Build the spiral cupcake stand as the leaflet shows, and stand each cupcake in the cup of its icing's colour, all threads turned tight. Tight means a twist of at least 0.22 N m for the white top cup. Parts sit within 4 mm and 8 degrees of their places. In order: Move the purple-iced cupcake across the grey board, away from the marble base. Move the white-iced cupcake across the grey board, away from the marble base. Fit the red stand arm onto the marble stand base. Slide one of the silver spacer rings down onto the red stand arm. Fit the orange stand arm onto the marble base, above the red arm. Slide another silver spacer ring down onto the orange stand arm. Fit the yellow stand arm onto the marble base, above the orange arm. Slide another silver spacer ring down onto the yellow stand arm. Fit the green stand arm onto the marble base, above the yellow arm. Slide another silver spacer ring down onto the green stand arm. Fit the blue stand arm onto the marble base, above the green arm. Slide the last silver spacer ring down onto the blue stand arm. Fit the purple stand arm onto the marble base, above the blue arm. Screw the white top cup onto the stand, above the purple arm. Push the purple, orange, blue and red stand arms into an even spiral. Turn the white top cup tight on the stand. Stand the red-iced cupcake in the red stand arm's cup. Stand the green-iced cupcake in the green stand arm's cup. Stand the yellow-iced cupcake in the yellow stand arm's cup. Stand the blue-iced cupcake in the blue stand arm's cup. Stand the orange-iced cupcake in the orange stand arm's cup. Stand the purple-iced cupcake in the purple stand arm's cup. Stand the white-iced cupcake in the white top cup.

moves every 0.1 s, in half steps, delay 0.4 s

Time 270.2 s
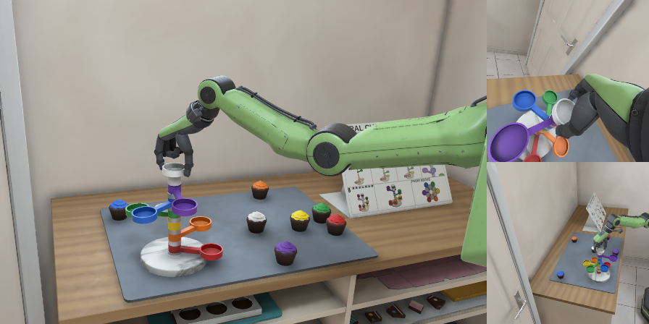C519 R463607526500600500412500548038t515509625i515579626m506543574r490540566e549577484

Rt501515499i502486498m500500497
Rt500515499i501484498m500500497r500500497
Rm500500497r500500497
Rm500500497
Rt501515498m500500497r500500497
hold
Rm500500497r500501497
hold
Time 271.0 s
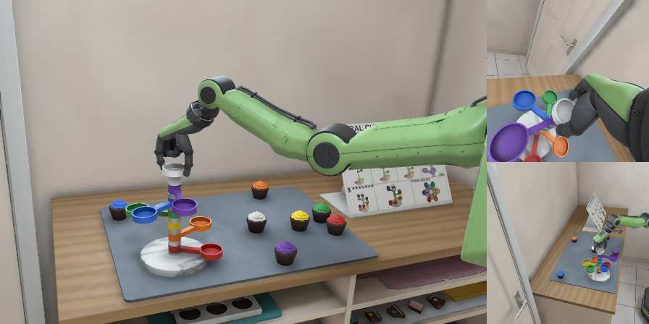C519 R463607526500600500412500548035t515511625i515578625m506544570r490540561e549577484

Rm500500497r500501498
hold
Rm500501498r500501498
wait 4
Rt500512499i501488499m500500501r500500501
Rt500498500i500502500m500500502r500499502
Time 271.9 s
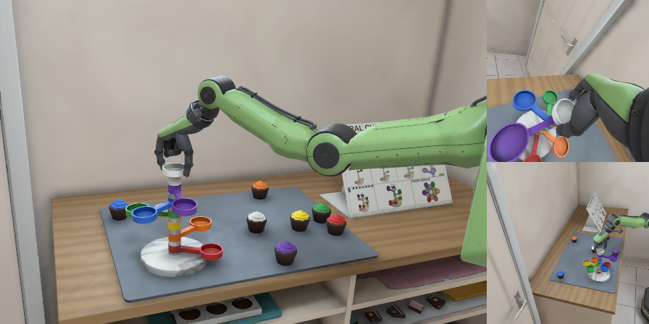C519 R463607526500600500412500548035t515511624i515578626m506545564r490542556e549577484

Rt499495500i501505500m500500503
Rt493496500i507504500r500499502
Rt484500500i515499500m500500502r500500502
Rt479506500i520494500m500500502r500500502
Rt482509499i518492500r500500502
Rt492511500i508490500m500500502
Rt503515501i497486498r500500501
Rt510518501i491483497r500500501
Rt514513502m500500501
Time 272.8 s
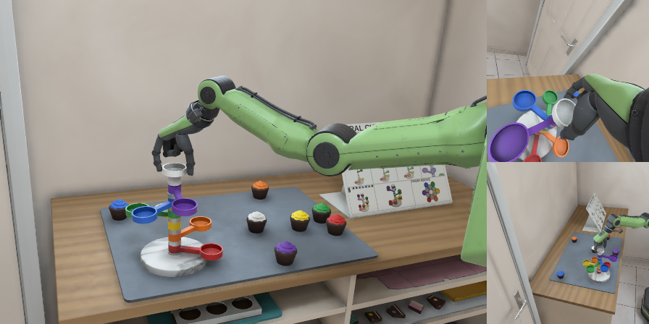C519 R464607526500600500412500548034t494512624i535577626m506545568r490541559e549577484

Ri492487497
Rt514511501i490488497
Rt514512500i489488497r500500501
Rt515512499i488488497
Rt516513498i489487496
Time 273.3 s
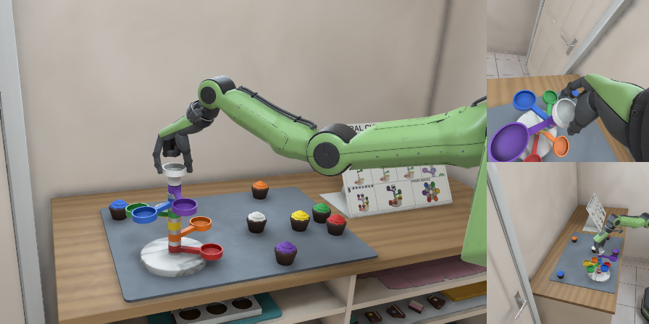C519 R464607526500600500412500548025t494518624i536571625m506544569r490541561e549577484

Rt516514498i490487497m500500501
Rt515516498i492486497
Rt513517498i494485497
Rt505500500i495501500
Rt502497500i498503500
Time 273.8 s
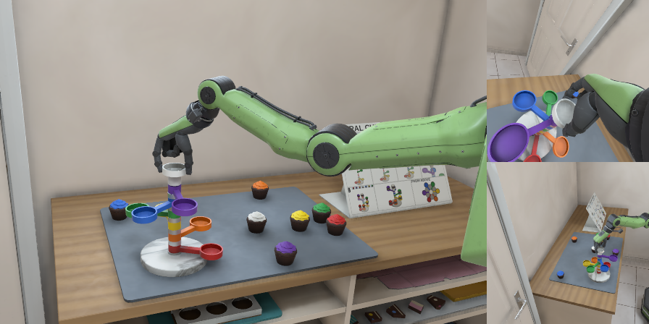C519 R463607526500600500412500548033t505512625i524576626m506544569r490541562e549577484

Rt500496499i499505500
Rt496497500i504503500
Rt488500500i512500500
Rt480504500i519495500
Rt480508499i520492500
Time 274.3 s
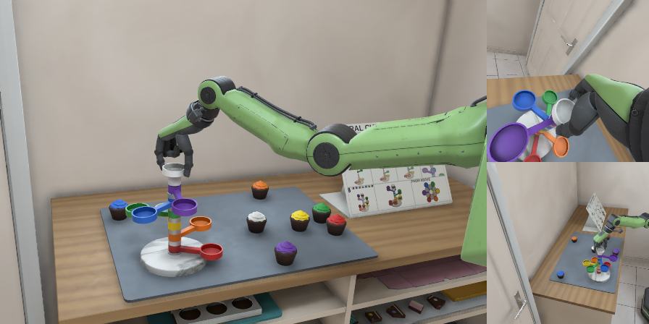C519 R463607526500600500412500548039t515509625i515581626m506544570r490541562e549577484

Rt488510499i512491500
Rt499513500i501488499
Rt508517502i493484498
Rt510518501i491484497
Rt513513501i491487497
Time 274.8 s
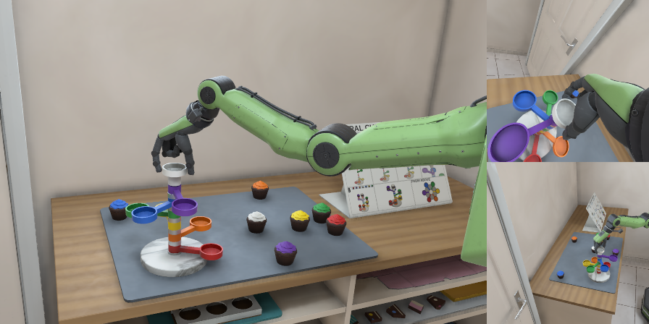C519 R463607526500600500412500548034t494512624i536576626m506544570r490541562e549577484

Rt514512501
Rt515511501i489488497
Rt515512500i489488497
Rt515513499i489488497
Rt515514498i489487496
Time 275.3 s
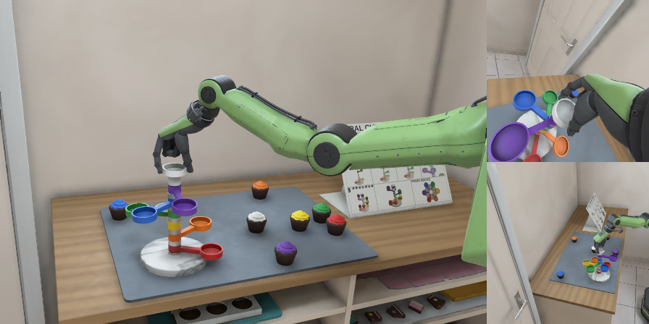C519 R464607526500600500412500548026t495517624i535572626m506544570r490541562e549577484

Rt515515498i491486497
Rt513516498i492485497
Rt510517497i495484497
Rt503498500i497502500
Rt500495499i499505500
